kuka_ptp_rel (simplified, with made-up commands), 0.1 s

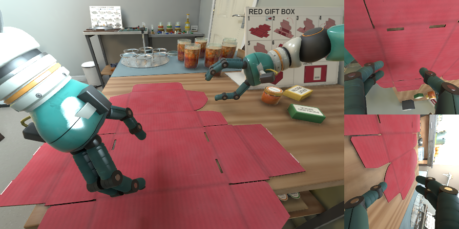R joints 58 53 -60 64 140 -53 -88, 571 -164 70, 19 84 -50, 10 49 86, 61, tips 0 -40 146, 12 38 146, -12 38 146. L joints 46 47 -51 124 -116 73 70, 346 46 55, 8 -47 -88, 99 -4 11, 76, tips 0 47 146, 12 -46 147, -12 -46 147. Torso joints 484. Base. Head -4 37. Camera 195 -6 255, 80 -6 -60, -7 -100 0

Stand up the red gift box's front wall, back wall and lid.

R: PTP_REL {A1 0.10, A2 -0.83, A3 0.37, A4 -1.75, A5 0.50, A6 -1.25, A7 -0.63}
R: GRIP(60.8)
L: GRIP(76.5)
